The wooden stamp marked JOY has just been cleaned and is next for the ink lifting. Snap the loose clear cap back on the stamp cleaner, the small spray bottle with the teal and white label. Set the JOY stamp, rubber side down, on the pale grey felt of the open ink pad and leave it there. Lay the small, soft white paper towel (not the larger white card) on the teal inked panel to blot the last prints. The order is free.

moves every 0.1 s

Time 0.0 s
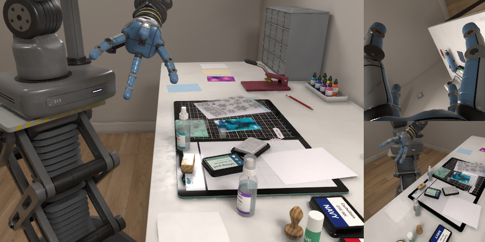C523 R479533393492541409595531505126t500427623i572500623m500572623r428500623e440458457

R499499500t500501500i499500500m500499500r501500500
R502500505502503498500t500512500i488500500m500488500r512500500
R507503512504508494500
R512505521508515489500t500510499i490500499m500490499r510500499
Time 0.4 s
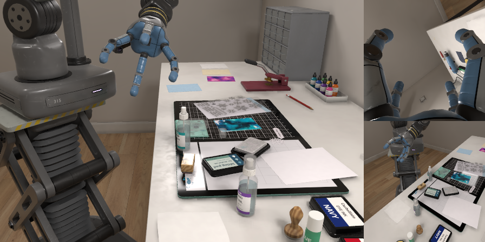C523 R481534397487546412597525499109t500439623i561500624m500561624r439500624e441459458

R517507528512522484500t500507499i490500499m500490499r510500499
R519508531514526481500t500506500i489500500m500489500r511500500
R519508531516528480500t500505500i488500500m500488500r512500500
R517507529517529479500t500505500i488500500m500488500r512500500
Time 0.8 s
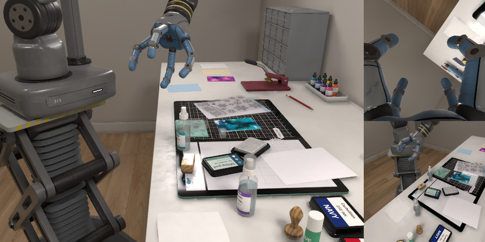C523 R489538411472569433593503464089t500446623i549500623m500549623r451500623e447463459

R516507527517529479500t500507500i495500500m500495500r505500500
R515507525516529479500t500508500i495500500m500495500r505500500
R514506525516530479500t500509500
R514506525517530479500t500501500i492500499m500492499r508500499
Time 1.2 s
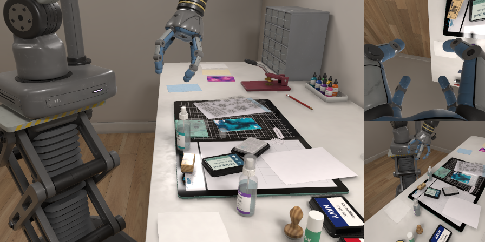C523 R496542424475590465568491427074t500456623i542500623m500542623r458500623e449465457

R514506524517529478500t500512498i477500495m500477495r523500495
R513506524516529478500t500506499i493500499m500493499r507500499
R512507525516530479500t500501500i507500501m500507501r493500501
R512508525517530479500
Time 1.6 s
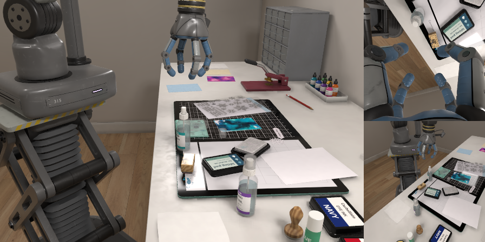C523 R503546435496600496528497404063t500460622i536500622m500536622r464500622e446463455

R513508526517530478500t500497501
R513509527516530478500
R514510529516529478500
R514510529516527480500
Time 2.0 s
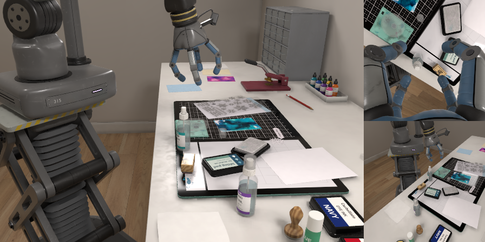C523 R511550449530594515488519403070t500458623i541500623m500541623r459500623e440459456

R513511527514525482500
R511511525511521485500
R509510521509517488500
R506508515506512492500
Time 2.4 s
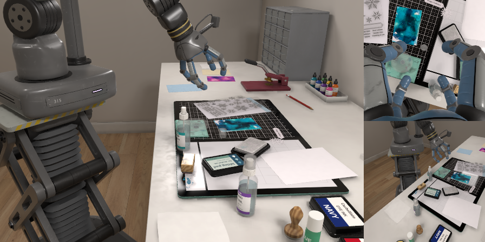C523 R517555459552583517467539414070t500458623i542500623m500541623r458500623e440458458

R501504507503506496500
R499500502501502498500
hold
hold
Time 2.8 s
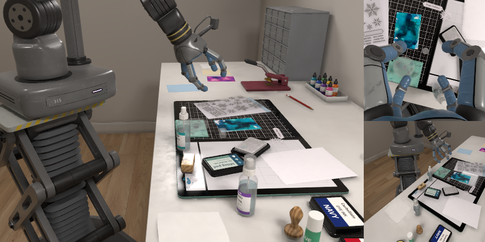C523 R517555460555582517465541416070t500458623i542500623m500541623r458500623e441459459

R501506500500499500500t500508500i492500500m500492500r508500500
R504514500500498501500t500512500i488500500m500488500r512500500
R507523501499495502500t500512500i488500500m500488500r512500500
R509528501499493502500t500503500i497500500m500497500r503500500
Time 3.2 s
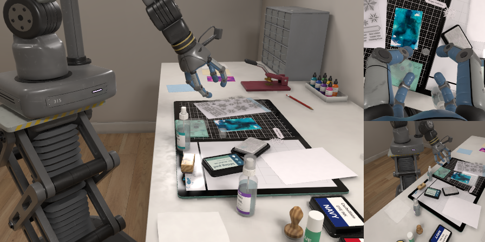C523 R520563461552583519469539413047t500470623i531500623m500531623r469500623e446462458

R510534501499492503500t500509497i488500496m500488496r512500496
R511536501499491503500t500504500i495500500m500495500r505500500
R511534501499491503500t500508498i489500497m500489497r511500497
R509530501499493502500t500517493i477500490m500477490r523500490
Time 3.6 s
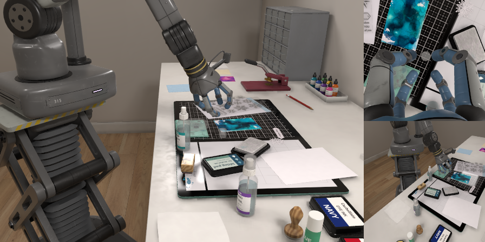C523 R525578461545586524478537409030t500478621i521500621m500521621r479500621e458474456

R506523501499495501500t500503499i496500499m500496499r504500499
R504516501499497501500t500493503i509500504m500509504r491500504
R501507500
R499501500
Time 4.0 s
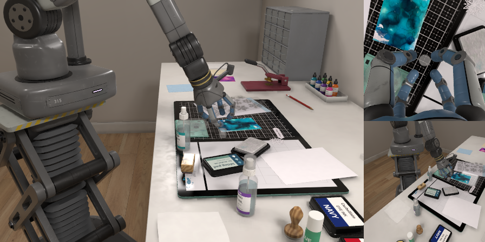C523 R527585461543587525481535408035t500475623i524500622m500524622r476500622e462481455

hold
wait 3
R499498500
R498497500
hold
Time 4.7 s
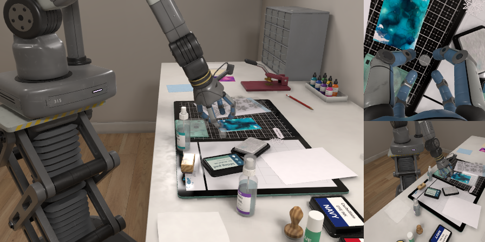C523 R527584461543587524481535408038t500474623i526500623m500525623r474500623e462480455

hold
hold
R500506501
R502513501500499500500
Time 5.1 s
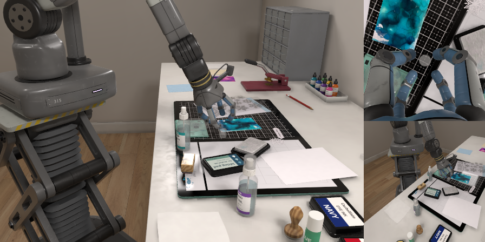C523 R527586462543587525481535408038t500474623i526500623m500525623r474500623e463481455

R502515501
R501513501
R500512501
R499511500t500506500i495500500m500495500r505500500
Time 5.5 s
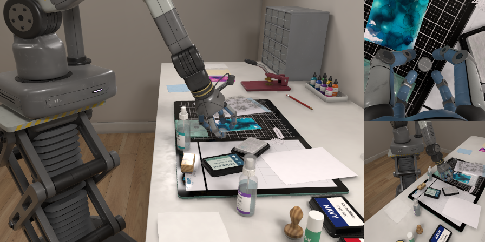C523 R528593462543587525482535408038t500474623i525500623m500525623r475500623e466486455

R499507500t500512500i489500500m500489500r511500500
Rt500512500i488500500m500488500r512500500
R499500500t500503498i495500498m500495498r505500498
Rt500507496i489500494m500488494r511500495
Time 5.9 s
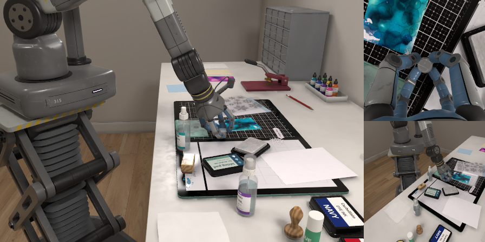C523 R528594462543587525482535408022t500483623i518500623m500518623r483500623e466488454

Rt500513492i480500488m500480488r518500489
Rt500516491i478500487m500477486r521500487
Rt500510495i486500493m500485492r513500493
Rr512500494
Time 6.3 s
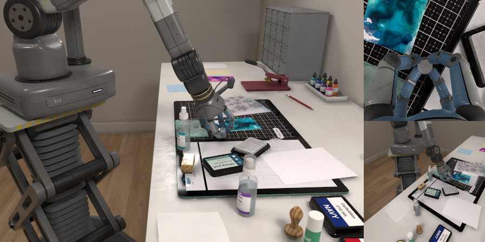C523 R528594462543587525482535408019t500484622i517500622m500517622r485500622e466488454

Rm500485493
hold
hold
R498490500
R498480499
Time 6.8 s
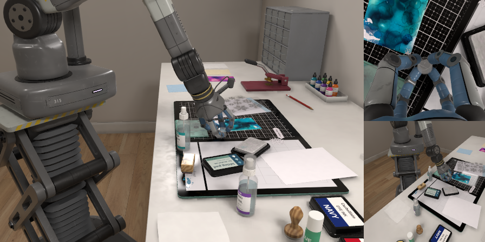C523 R528593462543587525482535408019t500484622i516500622m500517622r485500622e466487454

R495469498500503500500
R491461496500506501500
R486456493499509502500t500510495i485500493m500484492r514500493
R480455490499511503500t500512494i483500491m500481490r516500491
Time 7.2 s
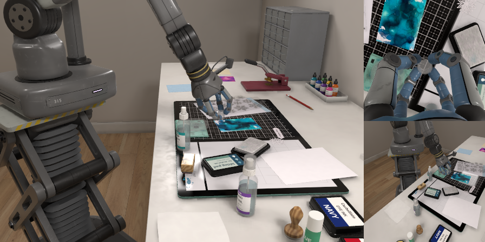C523 R525578460544587521474534410019t500484622i516500622m500517622r485500622e458474456

R473459487499513504500t500514493i480500489m500479488r518500490
R467464484499514505500t500514492i479500488m500478487r519500489
R463470481499515505500
R460477480499514504500
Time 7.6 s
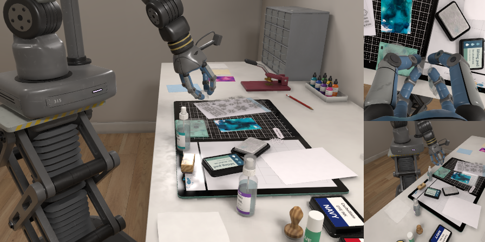C523 R512562453542590511454531417019t500485622i516500622m500517622r485500622e443461457

R459486480499512504500
R461494481499511504500
R470503485499508503500
R481509490499505502500
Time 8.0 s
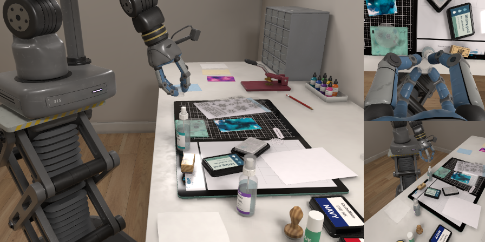C523 R497559445539592503440528425019t500485622i516500622m500517622r485500622e433455457

R490507495t500511494i483499491m500481490r515499492
Rt500509496i487499494m500485492r512499494
R498500499r512499494
Ri486499493r512499494
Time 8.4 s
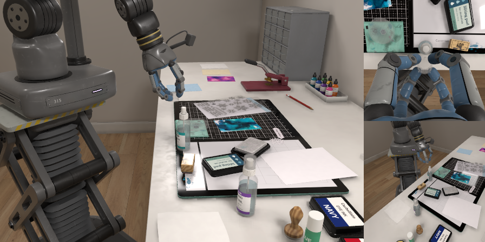C523 R495562444538593502439527426019t500484622i516500622m500517622r485500622e433455456

Rt500510495i486499493r512499494
R500499500
R506501500
R513503500500500501500
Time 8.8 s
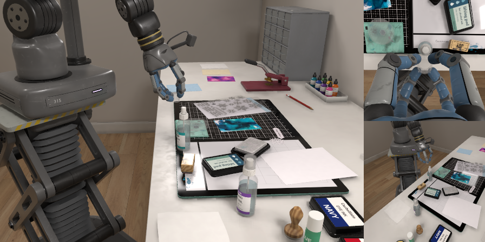C523 R496562444538593502439527426019t500484622i516500622m500517622r485500622e434456456

R513505499
R509507499
R504508500
R501509500
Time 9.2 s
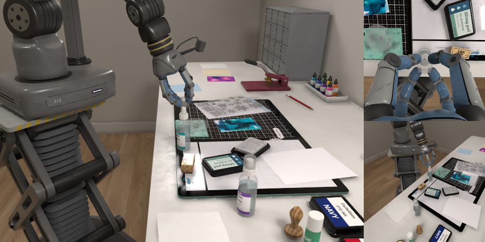C523 R500565444537593502438526426019t500484622i516500622m500517622r485500622e440459455

R498509500
R498508499
R498507499
R499506500
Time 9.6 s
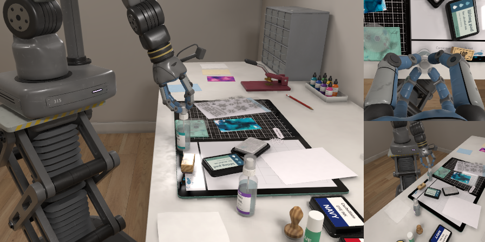C523 R500570443537593502438526426019t500484622i516500622m500517622r485500622e442461454

R498505500
R498506500t500511494i484499492m501483491r514499493
Rt500513493i481499490m501481489r516499491
Rt500515492i479499488m501479488r518499490
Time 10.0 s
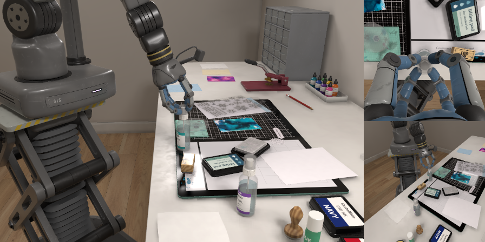C523 R500570443538593502439526426018t500484622i517500622m500516621r485500621e443461454

Rt500514492r519500488
Rr519500489
hold
R500501500
R500499500
R500496500
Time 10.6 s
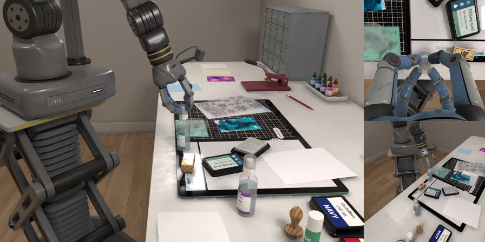C523 R500570444537593502439526426018t500484622i516500622m500516621r485500621e443461454

R499494500
Rt500511494i482500490m500482490r516500491
R499497500t500509496i485500493m500485493r513500494
hold
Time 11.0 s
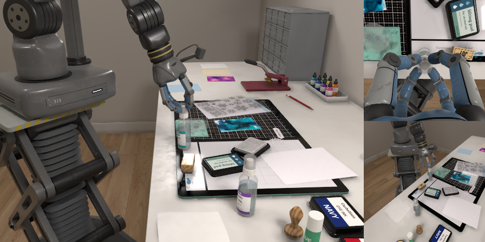C523 R500569444537593502438526426019t500484622i516500622m500517622r485500622e442460454

Rm500485492r513500493
hold
R498501500
R498503500
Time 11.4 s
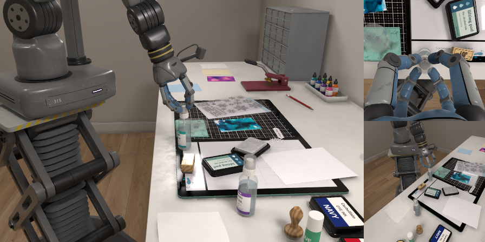C523 R500569444537593502438526426019t500484622i517500622m500517622r485500622e442460454

R499503500
R499503500t500507497i489500495m500488495r510500495
Rt500502499i496500499m500496499r503500499
R498502500t500499500i501500500m500501500r499500500
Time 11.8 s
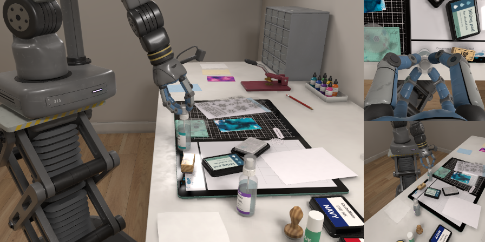C523 R500570444537593502439526426020t500484622i517500622m500517622r485500622e443461454

Rt500497500i503500500m500503500r496500500
Rt500495500i504500500m500505500r494500500
Rt500490500i509500500m500511501r489500501
Rm500508501
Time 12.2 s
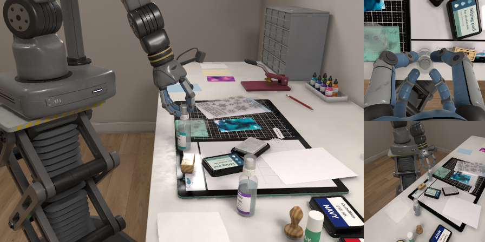C523 R500571444537593502438526426031t500477622i522500623m500522622r479500622e443461454

Ri505500500r494500501
Rt500499501r497500501
Rm500501500
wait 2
R498494499501499499500t500494500i506500500m500506500r494500500
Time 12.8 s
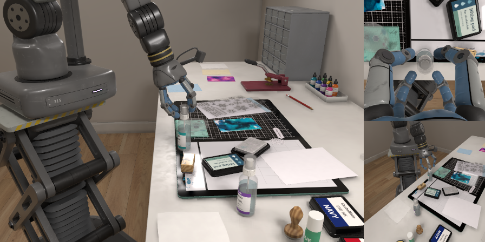C523 R500571444537593502438526426041t500473623i527500623m500527623r473500623e443461454

R498488499501500497500t500482500i518500501m500518500r482500500
R497483496501501495500t500472500i528500501m500528500r472500500
R496482492501502495500i523500500
R494488484501504495500i514500499
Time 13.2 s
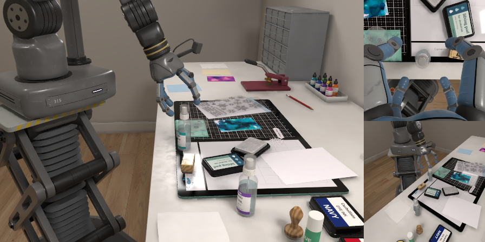C523 R500565442542591503439531427090t500447624i551500624m500551624r449500624e438458454

R494496476502507495500
R495506472503508496500
R498514472503507497500
R501518473501506498500m500501500
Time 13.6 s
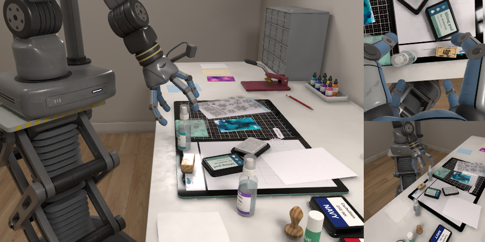C523 R499567431548588502434537435099t500444624i556500623m500556623r444500623e439460447

R505520475500505497500
R509519479499503496500
R513517483498501496500
R514513487497500496500
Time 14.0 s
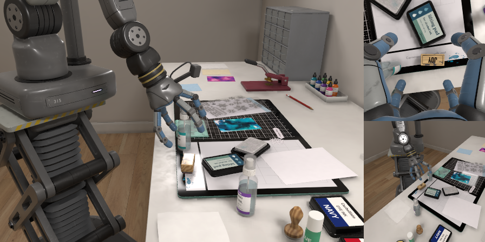C523 R503576421552585499433540437100t500444623i556500623m500556623r444500623e445468440

R514510491496500496500
R512505494497500496500
R509502497498499497500
R504500499
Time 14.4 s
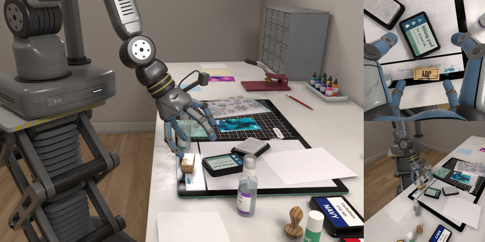C523 R509579418557582496435541435100t500444623i556500623m500557623r444500623e449472438

R501500500499500499500
R499499500
hold
R499499499
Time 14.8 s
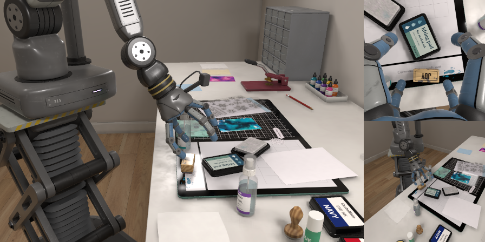C523 R509579418557582495436541435100t500444623i556500623m500557623r444500623e449473438

R500506498500501500500
R500513498
R500516498500501500500
R499515499
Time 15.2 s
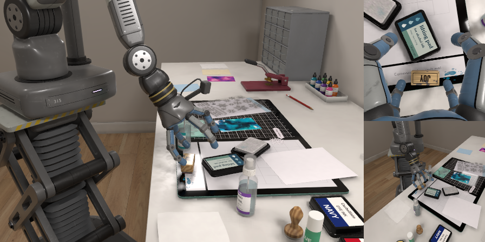C523 R510584417557582494435541436100t500444623i556500623m500557623r444500623e452476436

R499513500
R499511500
R498507500
R498502500
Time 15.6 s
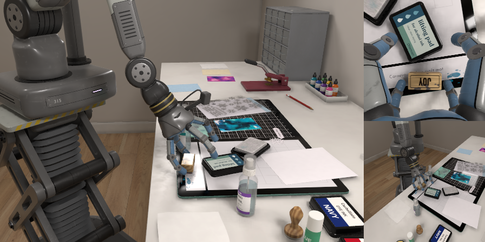C523 R510589417557582494435541436100t500444623i556500623m500557623r444500623e454480435

hold
Rt500506500i494500500m500494500r506500500
Rt500512500i488500500m500488500r512500500
Ri488500500m500488500r512500500
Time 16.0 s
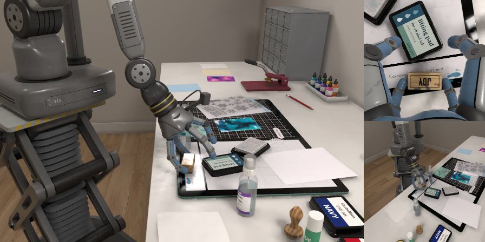C523 R510589417557582494435541436084t500452624i549500623m500549623r451500623e454480435

Rt500507500i488500500m500488500r512500500
Rt500504500i495500500m500501500r499500500
Rt500504500i495500500m500501500
Rt500504500i496500500
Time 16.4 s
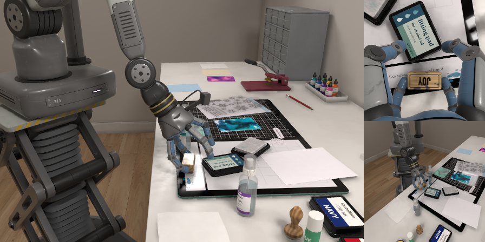C523 R510589417557582494435541436076t500459624i540500623m500548623r452500623e454480435

Rt500505500
Rt500502500i496500500m500495500r505500500
Rt500506498i491500498m500488499r512500499
Rt500510497i484500496m500481497r520500497
Rt500512497i483500495m500478496r522500496
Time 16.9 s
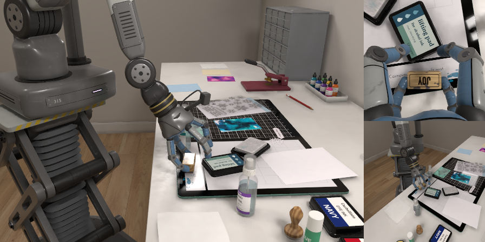C523 R510589417557582494435541436066t500466622i530500622m500545623r455500623e454480435

Rt500507498
Rt500492502i513500503m500491500r509500500
Rm500490500r510500500
Rm500488500r512500500
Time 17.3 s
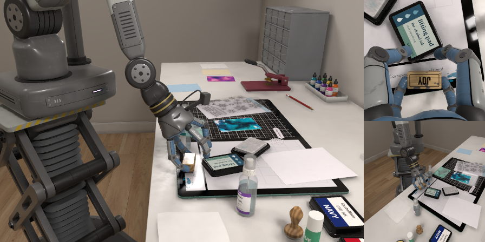C523 R510589417557582494435541436067t500465622i531500622m500546623r454500623e454480435

Rm500486499r514500499
R499497500m500485499r515500499
R499490500m500483498r516500498
R499482500m500482498r518500498
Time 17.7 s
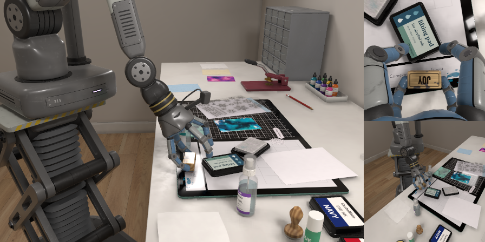C523 R510588417557582494435541436070t500462623i537500623m500545624r455500624e453479435

R499479500m500481497r519500497
R499480500m500480497r520500497
R499487499m500478496r522500496
Rm500477496r523500496
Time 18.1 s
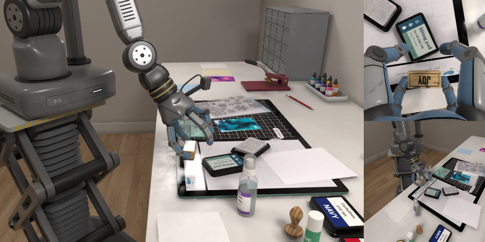C523 R510581417557582494435541436069t500462623i537500623m500545624r455500624e450474437

Rm500476495r524500495
Rm500475495r525500495
R500498501500501500500m500474494r527500494
R504495505500502501500m500473493r528500493
